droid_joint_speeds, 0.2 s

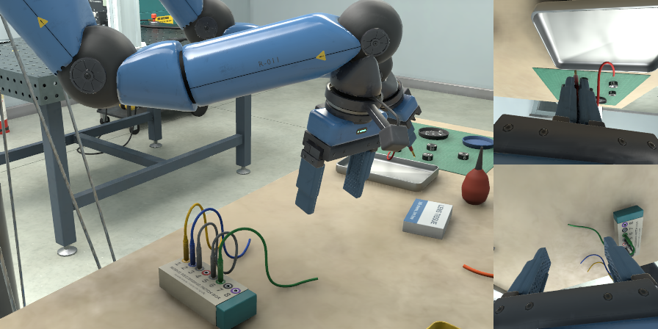R joints -12 29 75 10 -112 -125, 558 -73 171, -16 13 -98, -63 -77 0, 78. L joints 13 29 55 -29 -57 51, 666 442 96, 36 50 -79, -81 59 0, 7. Torso joints 831. Base. Camera 625 -789 482, -23 91 -36, 97 25 0

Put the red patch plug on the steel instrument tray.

[0.00, 0.00, 0.01, 0.00, 0.00, 0.00, 0.17, -0.02, 0.15, -0.73, -0.23, 0.50, 0.39, 1.00, 0.000, 0.000, 0.000, 0.00]
